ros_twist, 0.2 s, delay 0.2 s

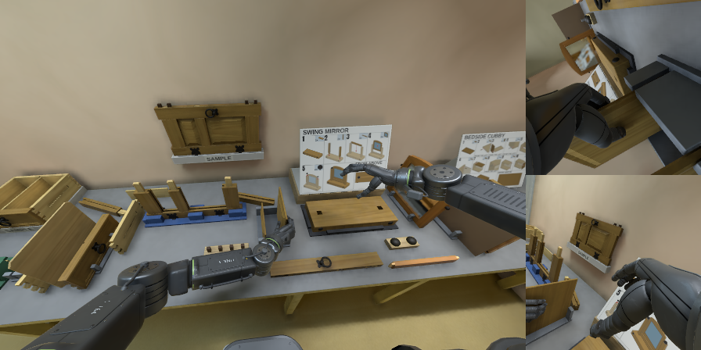R 499 -331 305, 17 55 -82, 82 39 42, 71, tips 13 -2 105, 18 81 105, 3 81 105, -11 81 102, -23 80 90. L 504 -122 101, 94 0 -34, 0 100 0, 8, tips 13 -28 104, 18 -48 105, 3 -48 105, -11 -48 102, -23 -47 92. Base. Head -5 43. Camera 136 -11 714, 73 -6 -68, -9 -100 0

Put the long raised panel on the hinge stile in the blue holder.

right_twist: {linear: {x: 0.000, y: 0.002, z: 0.001}, angular: {x: 0.00, y: 0.00, z: 0.00}}
right_gripper: {position: 0.071}
right_thumb: {thumb_x: 0.000, thumb_y: 0.000, thumb_z: 0.000}
right_index: {index_x: 0.000, index_y: 0.000, index_z: 0.000}
right_middle: {middle_x: 0.000, middle_y: 0.000, middle_z: 0.000}
right_ring: {ring_x: 0.000, ring_y: 0.000, ring_z: 0.000}
right_little: {little_x: 0.000, little_y: 0.000, little_z: 0.000}
left_twist: {linear: {x: 0.001, y: -0.001, z: 0.138}, angular: {x: -0.01, y: -0.02, z: 0.00}}
left_gripper: {position: 0.000}
left_thumb: {thumb_x: 0.000, thumb_y: 0.000, thumb_z: 0.000}
left_index: {index_x: 0.000, index_y: 0.000, index_z: 0.000}
left_middle: {middle_x: 0.000, middle_y: 0.000, middle_z: 0.000}
left_ring: {ring_x: 0.000, ring_y: 0.000, ring_z: 0.000}
left_little: {little_x: 0.000, little_y: 0.000, little_z: 0.000}
cmd_vel: {linear: {x: 0.000, y: 0.000}, angular: {z: 0.00}}
head: {pan: 0.00, tilt: 0.00}
